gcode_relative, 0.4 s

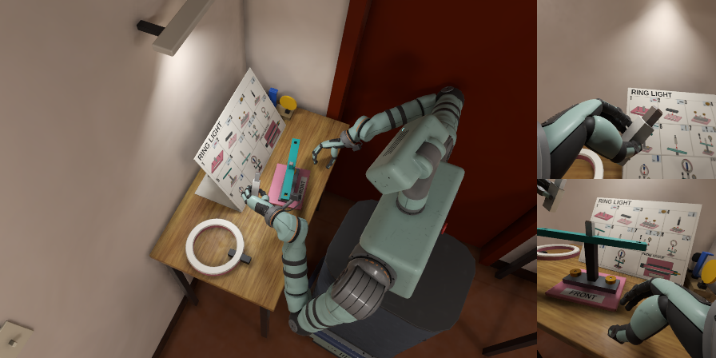R 360 -230 50, -4 61 -79, 99 10 2, 34, tips 13 16 105, 20 62 105, 6 63 105. L 461 69 219, 51 -66 -56, -86 -46 -23, 17, tips 13 -23 104, 20 -54 105, 5 -53 105. Base. Camera 121 570 1364, 25 -42 -87, -86 -52 1

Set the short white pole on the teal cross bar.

T1 G91 G1 X0.1 Y-0.4 Z-0.1 A0.0 B0.0 C0.0 S34.9
T2 G91 G1 X-31.2 Y-74.6 Z18.4 A-15.6 B-4.1 C1.1 S2.3
